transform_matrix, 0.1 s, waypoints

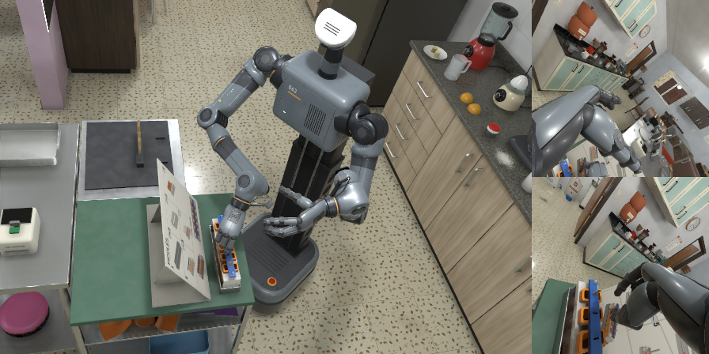R 578 100 1050, 23 -3 -97, 90 39 20, 12, tips 17 26 123, 25 66 125, 6 43 74, -13 40 66. L 556 219 1363, 34 -93 -16, -92 -36 14, 96, tips 17 13 122, 29 -106 123, 6 -107 125, -18 -107 121. Base. Camera 1258 572 2351, -58 -33 -75, -65 74 17
right matrix: -0.371 0.900 0.228 0.578 0.922 0.387 -0.026 0.100 -0.112 0.201 -0.973 1.050; gripper: 0.012; thumb: 0.017 0.026 0.123; index: 0.025 0.066 0.125; middle: 0.006 0.043 0.074; ring: -0.013 0.040 0.066
left matrix: 0.186 -0.921 0.341 0.556 -0.096 -0.363 -0.927 0.219 0.978 0.140 -0.156 1.363; gripper: 0.096; thumb: 0.017 0.013 0.122; index: 0.029 -0.106 0.123; middle: 0.006 -0.107 0.125; ring: -0.018 -0.107 0.121
base: 0.000 0.000 0.000

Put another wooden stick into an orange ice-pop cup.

right matrix: -0.375 0.904 0.206 0.558 0.923 0.385 -0.011 0.053 -0.089 0.186 -0.978 1.054; gripper: 0.013; thumb: 0.016 0.026 0.123; middle: 0.006 0.044 0.074; ring: -0.013 0.040 0.067
left matrix: 0.186 -0.921 0.341 0.555 -0.098 -0.363 -0.927 0.217 0.978 0.139 -0.157 1.363
